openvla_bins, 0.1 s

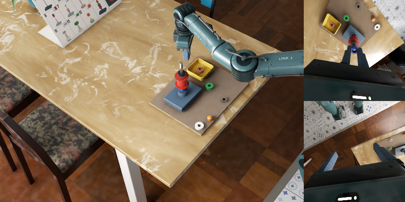R 618 -301 1723, 9 62 78, -79 52 -32, 110. L 134 -178 1803, 10 62 78, -25 77 -59, 19. Camera 1573, -9 -62 -78

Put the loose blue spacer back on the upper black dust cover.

128 128 128 128 128 128 255 123 128 129 128 128 128 0
